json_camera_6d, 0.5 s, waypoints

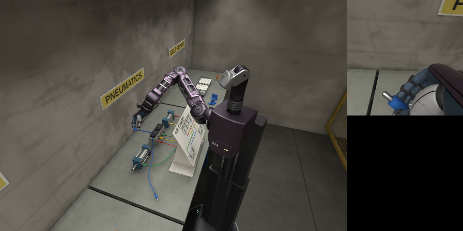R -211 74 1059, -12 99 0, -71 -9 70, 11, tips 12 27 104, 20 50 105, 6 50 105, -9 36 47, -18 35 43. Base. Camera 1132, 0 -83 -56
{"arm": {"position": [-0.211, 0.074, 1.059], "rotation": [-0.691, -0.080, -0.719, -0.713, -0.086, 0.695], "gripper": 0.011, "thumb": [0.012, 0.027, 0.104], "index": [0.020, 0.050, 0.105], "middle": [0.006, 0.050, 0.105], "ring": [-0.009, 0.036, 0.047], "little": [-0.018, 0.035, 0.043]}, "base": [0.000, 0.000, 0.000]}

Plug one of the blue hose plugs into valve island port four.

{"arm": {"position": [-0.198, 0.159, 1.165], "rotation": [-0.791, 0.066, -0.608, -0.607, -0.200, 0.769], "gripper": 0.000, "thumb": [0.014, 0.042, 0.099], "index": [0.019, 0.044, 0.102], "middle": [0.005, 0.043, 0.102], "ring": [-0.009, 0.035, 0.047], "little": [-0.018, 0.035, 0.043]}, "base": [0.000, 0.000, 0.000]}
